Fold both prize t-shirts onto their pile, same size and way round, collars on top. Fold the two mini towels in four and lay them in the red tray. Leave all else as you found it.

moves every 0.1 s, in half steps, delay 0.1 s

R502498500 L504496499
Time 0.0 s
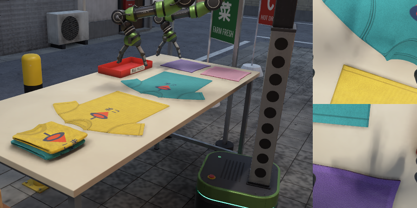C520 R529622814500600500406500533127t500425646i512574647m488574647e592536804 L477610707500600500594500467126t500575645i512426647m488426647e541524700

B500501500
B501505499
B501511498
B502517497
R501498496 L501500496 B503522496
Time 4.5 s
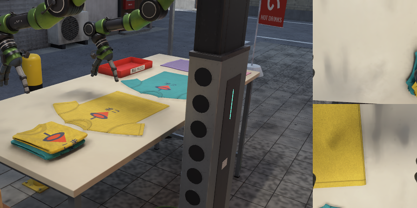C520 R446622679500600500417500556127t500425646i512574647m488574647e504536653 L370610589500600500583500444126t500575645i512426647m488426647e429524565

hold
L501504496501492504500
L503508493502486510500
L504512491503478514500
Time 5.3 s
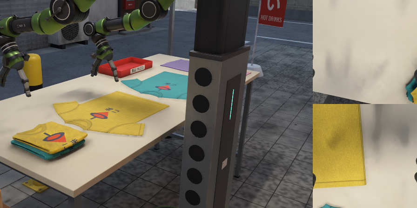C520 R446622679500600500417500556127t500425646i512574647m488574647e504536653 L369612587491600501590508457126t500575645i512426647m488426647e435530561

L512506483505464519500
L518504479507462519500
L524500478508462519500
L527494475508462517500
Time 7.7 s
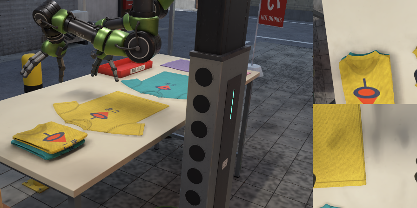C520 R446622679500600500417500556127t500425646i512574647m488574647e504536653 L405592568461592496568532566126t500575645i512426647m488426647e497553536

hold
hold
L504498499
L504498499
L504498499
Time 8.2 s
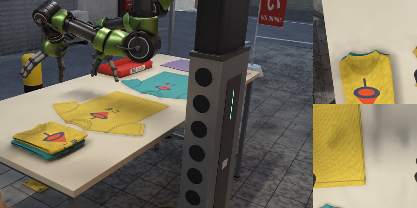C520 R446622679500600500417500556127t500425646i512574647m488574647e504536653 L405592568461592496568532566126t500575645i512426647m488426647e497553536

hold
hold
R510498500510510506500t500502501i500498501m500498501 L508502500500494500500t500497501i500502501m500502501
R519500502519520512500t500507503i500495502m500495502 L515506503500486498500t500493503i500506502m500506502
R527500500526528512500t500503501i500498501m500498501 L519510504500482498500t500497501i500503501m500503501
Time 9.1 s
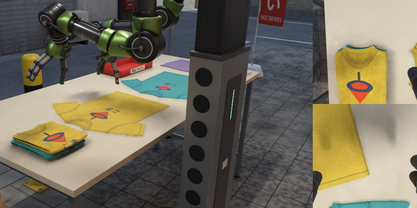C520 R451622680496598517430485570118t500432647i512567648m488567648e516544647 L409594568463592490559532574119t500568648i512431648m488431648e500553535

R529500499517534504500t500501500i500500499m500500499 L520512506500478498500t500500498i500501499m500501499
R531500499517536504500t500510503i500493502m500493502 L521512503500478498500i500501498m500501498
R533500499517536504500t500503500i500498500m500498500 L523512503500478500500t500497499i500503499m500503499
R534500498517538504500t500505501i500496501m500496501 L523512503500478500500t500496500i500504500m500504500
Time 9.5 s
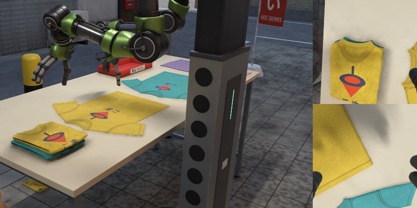C520 R455622680498596528446476581112t500436648i512565648m488565648e523547644 L412596569466593485550531581118t500568646i512433647m488433647e503552534

R534500496515538505500t500497498i500501499m500501499 L524512505500478498500t500495501i500503501m500503501
R534500496515538505500t500501499i500499499m500499499 L522512505501478498500t500497500i500503500m500503500
R534500496516540507500i500499499m500499499 L522514505501478498500t500495501i500504501m500504501
R536500496516540507500t500503499i500498499m500498499 L522514505501478498500t500488502i500509502m500509502
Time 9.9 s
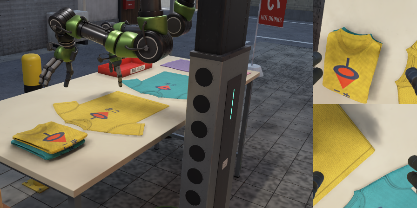C520 R461622680503593537466466588110t500436646i512563647m488563647e530550640 L416599570469593481539531587109t500563646i512437647m488437647e505552532

R537500493514542507500t500503499i500497499m500497499 L524514505501478498500t500497499i500503499m500503499
R537500493514542507500t500503500i500496500m500496500 L523514503502476500500
R539500491512542507500t500505501i500496501m500496501 L526514504502476500500t500502499i500498499m500498499
R539500491512542507500t500503500i500497500m500497500 L524514505502476500500t500490501i500506501m500506501
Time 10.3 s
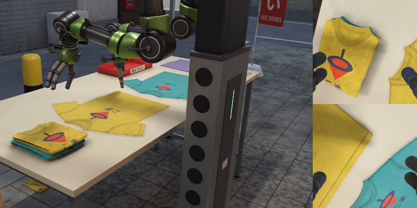C520 R468623679510589544492457590101t500441646i512559647m488559647e539552636 L420602571473594477525530592100t500559646i512442647m488441647e508551530

R538500489511542510500t500505501i500496501m500496501 L524514505503476497500t500497500i500502500m500502500
R538500489511542510500t500501499i500498499m500498499 L524514505503476497500t500492500i500508500m500508500
R540500486511544510500t500503500i500498500m500498500 L526514504503476497500t500502499i500498499m500498499
R538500487509544510500t500511500i500492500m500492500 L526514504504476499500t500495500i500503500m500503500
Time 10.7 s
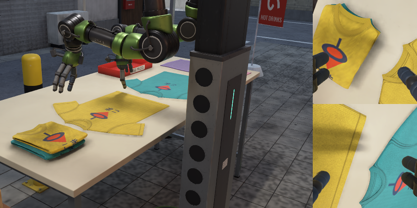C520 R473623678516588546514452587095t500444646i512556647m488556647e544553633 L423604571477594475514528595088t500552646i512447647m488447647e510551528

R538500485509544510500t500501500i500499500m500499500 L526514504504476499500t500501500i500502500m500502500
R538500485507544511500t500506500i500495500m500495500 L525514502504476499500t500497500
R540500485505544511500t500499500 L526514504506476499500t500500499
R539500483505544513500t500504500 L526516504506476499500t500497500i500502500m500502500
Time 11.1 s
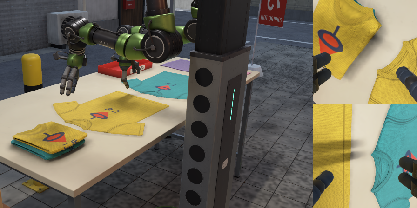C520 R481623675523587544542450576083t500451646i512551647m488551647e553553629 L428607572482595474499526597084t500550646i512448647m488448647e513550525

R539500483503544514500t500500499i500498500m500498500 L524516505506476499500t500491500i500507500m500507500
R537500481503544514500t500503500i500498500m500498500 L525516502506476499500t500499500i500500499m500500499
R535498482501544514500t500509499i500492500m500492500 L525514502508476498500t500493500i500505500m500505500
R536500479501544514500t500502500i500499500m500499500 L525514502508478498500t500502500i500502500m500502500
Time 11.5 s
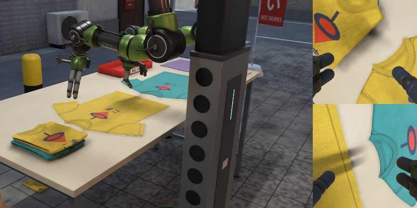C520 R486623672527588540561453564080t500452646i512548647m488548647e559553627 L432609573486596475487523596077t500546646i512452647m488452647e514549524

R534498480501544514500t500508500i500494500m500494500 L526514504508478498500t500500499i500504500m500504500
R534500480499542515500t500498500i500499500m500499500 L528516504508478498500t500502500
R532500480497542515500t500499500i500497500m500497500 L528516504508478498500t500499500i500503500m500503500
R532500478497542515500t500498500 L526514504510478498500t500495500i500503500m500503500
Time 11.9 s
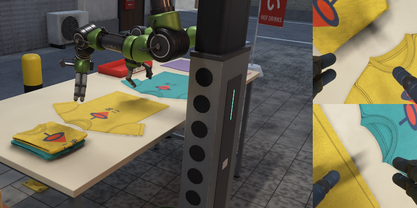C520 R492623669529590532579459545070t500457646i512544647m488544647e566552624 L436612574491597478474519595073t500546645i512455647m488455647e516548521

R530498479497542515500t500501500i500497500m500497500 L526514504510478498500t500497500i500503500m500503500
R530500479495540515500t500505500 L525516502510478498500t500495500i500504500m500504500
R528500479496540517500t500503500i500497500m500497500 L525516502510478498500t500490499i500509500m500509500
R526500480494540518500t500505500i500496500m500496500 L523516503510480498500t500498500i500501500m500501500
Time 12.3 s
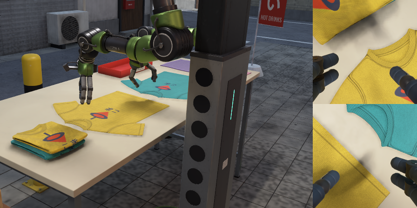C520 R497623665527593523591467525066t500459646i512541647m488541647e573551620 L440615575495598482463514592065t500541646i512459647m488459647e519547518

R526498480494540518500t500510499i500491499m500491499 L523514503510480498500t500493499i500506499m500506499
R524498480492538518500t500503500i500498500m500498500 L524514505510480498500t500502500i500501500m500501500
R522500480492536518500t500508499i500494499m500494499 L526514504512480497500t500500501i500501500m500501500
R522500480492536518500t500498500i500501500m500501500 L525516502512480497500t500502500i500501500m500501500
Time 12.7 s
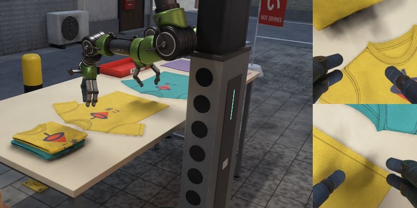C520 R501623661521597514597478504054t500465645i512536647m488536647e580548616 L444617575498599488452510587055t500536645i512464646m488464646e521546515

R520500481492536518500t500499500i500499500m500499500 L523514503512482499500t500500501i500500501m500500501
R518500481492534518500 L523514503512482499500t500495499i500503500m500503500
R518500481492534518500t500501500i500497500m500497500 L523514503512484497500t500497500i500503500m500503500
R518500481490532519500t500504500 L523514503512484497500t500495499i500504499m500504499
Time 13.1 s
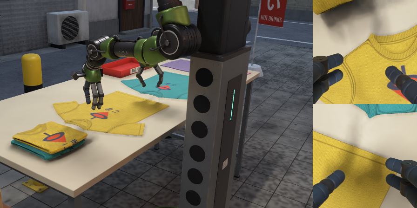C520 R504623658513599505598488485053t500465645i512535646m488535646e585546611 L448620576500600494443504582053t500535645i512465647m488465647e523544512

R516500482490532519500t500503500i500497500m500497500 L521514503512484497500t500489498i500509499m500509499
R517502484490530519500t500504500i500497500m500497500 L521514503512484497500t500498500i500501500m500501500
R513500485490528519500t500510498i500491499m500491499 L519514502512484497500t500493499i500506499m500506499
R510500489493520514500t500503500i500498500m500498500 L515510501t500504501i500499500m500499500
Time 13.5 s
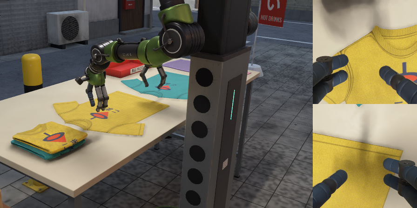C520 R506623655502600498594497467046t500469645i512531646m488531646e590542606 L452622577502600501435500576041t500528644i512470646m488470646e525542509

Rt500498500i500501500m500501500
Rt500495501 Li500498501m500498501
hold
hold
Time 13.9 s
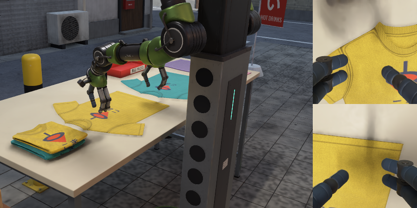C520 R507623654497600496592501461044t500470645i512530646m488530646e592541602 L454623577502600504433499574044t500531645i512470646m488470646e526542508

hold
hold
hold
L499500502
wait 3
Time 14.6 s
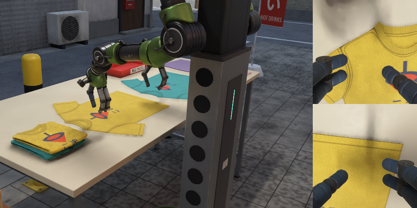C520 R507623654497600496592501461045t500469645i512530646m488530646e592541602 L453623577502600504433499574045t500531645i512469647m488469647e526542508

hold
R500514500 L500514502
R500530498 L502530501
R500548498 L503548503
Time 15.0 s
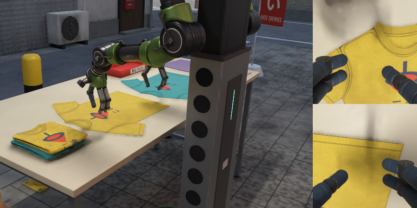C520 R507625654497600496592501461045t500469645i512530646m488530646e591541603 L453625577503600504433499574045t500531645i512469647m488469647e525542508

R500558498 L503558505
R500564498 L504564507502500500500
R500566498 L504564507
R500560498 L503560505
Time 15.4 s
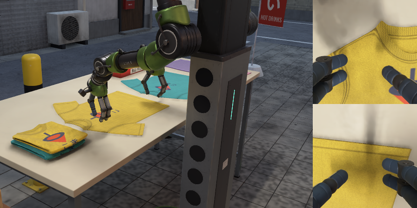C520 R507634654497600496592501461045t500469645i512530646m488530646e589542604 L454634578503600504433499574045t500531645i512469647m488469647e523543509

R500548498 L503550505
R501530498 L503532503
hold
R500504500
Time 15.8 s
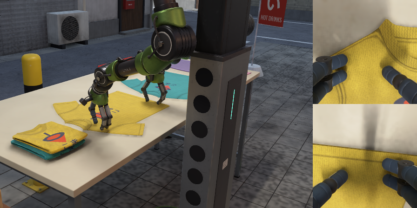C520 R507642653497600496592501461045t500469645i512530646m488530646e587544607 L454642579503600505433499574045t500531645i512469647m488469647e520545511

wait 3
R500500500 L500500500
R500502500 L500502500
R500504500 L500504500
R500506500 L500506500
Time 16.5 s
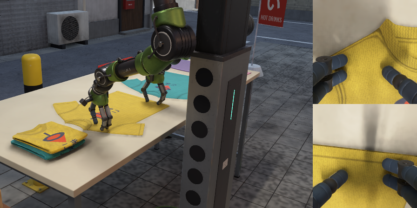C520 R507642653497600496592501461045t500469645i512530646m488530646e587544607 L455642579503600505433498574045t500531645i512469647m488469647e519545511

R500506500 L500506500
R500506500 L500506500
R500506500 L500508500
L500506500
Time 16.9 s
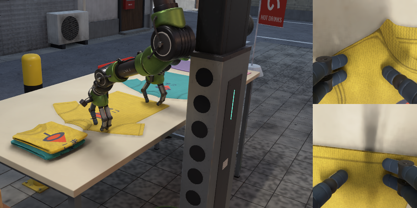C520 R507643653497600496592501461045t500469645i512531646m488531646e586544607 L454643579503600505433498574045t500531645i512469646m488469647e519545512

Ri500500501
Rt500499500 L500504500
Rt500502500i500499501m500498500 Lt500497500i500502500m500502500
Rt500510498i500494499m500493499 Lt500491498i500507499m500507499
Rt500516496i500489498m500488498 Lt500484496i500512498m500513497
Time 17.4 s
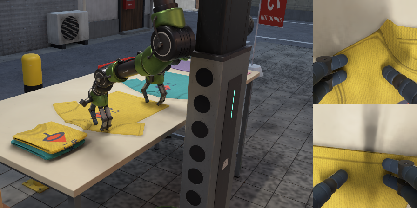C520 R507643653498600496592501461044t500470645i512530646m488530646e586544607 L454643579503600504433499574043t500530645i512470646m488470647e519545512

R500504498500500500500t500516495i500487497m500487497 Lt500485496i500512498m500513497
Rt500513496i500488498m500489497 Lt500488496i500511498m500511497
R500502498t500505500i500494500m500494500 Lt500495500i500505500m500505500
R502502500t500499502i500499501m500499501 L500502500t500500502
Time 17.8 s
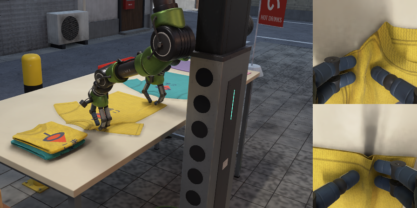C520 R507644653498600496592500461015t500486641i512518643m488518644e586545608 L454644579503600505433499574015t500515641i512482644m488483644e519545512

R502504500t500497503i500501502m500501502 L502504500t500503503i500499502m500499502
Rt500497503i500502502 L502506500t500503502
Rt500497502m500502501 Lt500503502i500498502
L500506500m500498501
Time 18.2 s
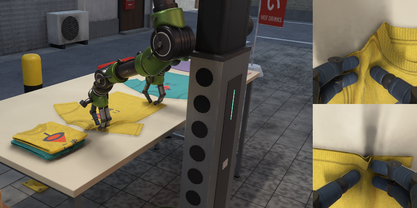C520 R507644653497600496592501461013t500486643i512516644m488516645e586544607 L455644579503600505433498574014t500515643i512484644m488484645e519545512

Rm500501501
Rt500497501i500503502m500502501 Lt500503501i500497502
Rt500494501i500505502m500504501 Lt500505501i500495502m500495502
Rt500492501i500507502m500506501 L500504500t500508501i500493502m500493502
Rt500492501i500508502m500507501 Lt500508501i500492502m500493501
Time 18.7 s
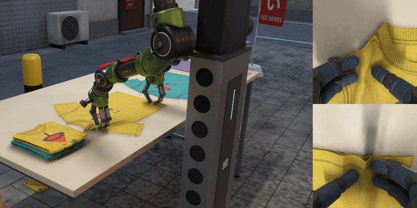C520 R507643653497600496592501461018t500482644i512516645m488518645e586544607 L454643579502600505433498574017t500518644i512484645m488483645e519545512

Rt500493501i500509502m500506501 Lt500507501i500491502m500492501
Rt500494501i500509502m500506501 Lt500505501i500491502m500493501
Rt500500501i500502501m500500501 Lt500501500i500496502m500497501
R501504498t500506499i500497500m500496499 Lt500495499i500502501m500503500
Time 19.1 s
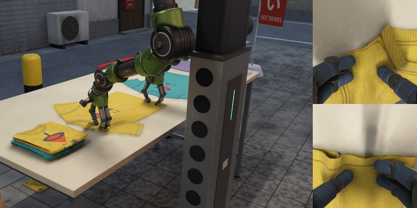C520 R507643653497600496592501461028t500477645i512520645m488522646e586544607 L454643579502600505433498574029t500525645i512479645m488478646e519545512

Rt500511497i500493499m500492498 Lt500489497i500507499m500508499
Rt500512495i500491498m500491497 Lt500484495i500510498m500512497
Rt500512495i500490497m500490497 Lt500483493i500513496m500514496
Rt500507498i500494499m500494499 Lt500489496i500509498
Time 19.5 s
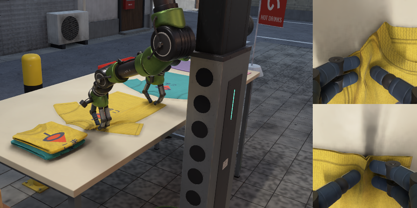C520 R507644653498600496592501461009t500488641i512513644m488514644e586544607 L455644579503600504433498574008t500512642i512487644m488487644e519545512

R498504500t500501501i500498501m500498501 Lt500497500i500504500m500504500
Rt500497503i500501502m500501502 L500502500t500502503i500500502m500500502
Rt500496503i500502502m500502502 L502504500t500503503i500498502m500498502
R502504500t500496503i500503503m500503502 Lt500503503
